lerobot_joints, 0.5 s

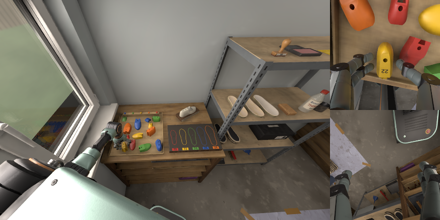R joints -45 8 132 0 -86 -76, 182 -280 937, 1 -10 -99, 15 98 -10, 126, tips 0 -75 146, 12 74 147, -12 74 147. L joints 3 30 72 31 -77 116, 410 464 863, 0 0 -100, 58 -82 0, 42, tips 0 30 145, 12 -29 147, -12 -29 147. Torso joints 917. Base. Camera 127 29 1680, 65 24 -72, 35 -94 0
{"right_j1.pos": -45.0, "right_j2.pos": 8.4, "right_j3.pos": 131.5, "right_j4.pos": 0.2, "right_j5.pos": -86.2, "right_j6.pos": -75.5, "right_grip.pos": 100, "right_thumb_x.pos": 0.0, "right_thumb_y.pos": -74.9, "right_thumb_z.pos": 145.6, "right_index_x.pos": 11.5, "right_index_y.pos": 73.7, "right_index_z.pos": 146.7, "right_middle_x.pos": -11.5, "right_middle_y.pos": 73.7, "right_middle_z.pos": 146.7, "left_j1.pos": 2.8, "left_j2.pos": 30.5, "left_j3.pos": 72.1, "left_j4.pos": 31.4, "left_j5.pos": -77.4, "left_j6.pos": 116.1, "left_grip.pos": 33, "left_thumb_x.pos": 0.0, "left_thumb_y.pos": 30.3, "left_thumb_z.pos": 145.2, "left_index_x.pos": 11.5, "left_index_y.pos": -28.9, "left_index_z.pos": 146.8, "left_middle_x.pos": -11.5, "left_middle_y.pos": -28.9, "left_middle_z.pos": 146.8, "t1.pos": 916.9, "forward.pos": 0.0, "left.pos": 0.0, "turn_left.pos": 0.0}

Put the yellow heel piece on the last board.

{"right_j1.pos": -45.0, "right_j2.pos": 8.4, "right_j3.pos": 131.5, "right_j4.pos": 0.2, "right_j5.pos": -86.2, "right_j6.pos": -75.5, "right_grip.pos": 100, "right_thumb_x.pos": 0.0, "right_thumb_y.pos": -74.9, "right_thumb_z.pos": 145.6, "right_index_x.pos": 11.5, "right_index_y.pos": 73.6, "right_index_z.pos": 146.8, "right_middle_x.pos": -11.5, "right_middle_y.pos": 73.6, "right_middle_z.pos": 146.8, "left_j1.pos": 2.8, "left_j2.pos": 30.5, "left_j3.pos": 72.1, "left_j4.pos": 31.4, "left_j5.pos": -77.4, "left_j6.pos": 116.1, "left_grip.pos": 20, "left_thumb_x.pos": 0.0, "left_thumb_y.pos": 22.6, "left_thumb_z.pos": 145.2, "left_index_x.pos": 11.5, "left_index_y.pos": -19.4, "left_index_z.pos": 146.8, "left_middle_x.pos": -11.5, "left_middle_y.pos": -19.4, "left_middle_z.pos": 146.8, "t1.pos": 916.9, "forward.pos": 0.0, "left.pos": 0.0, "turn_left.pos": 0.0}
